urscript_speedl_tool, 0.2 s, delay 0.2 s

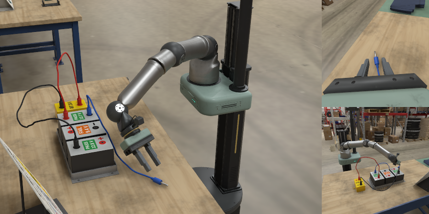R -25 912 1311, 56 66 -50, -68 1 -74, 36. Base. Camera 1824, 0 46 89, 100 0 0

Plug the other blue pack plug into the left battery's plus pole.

speedl(in_tool([0.000, 0.000, 0.000, -0.02, 0.02, 0.00]), a=5)
rq_move(171)
set_base([0.000, 0.000, 0.00])
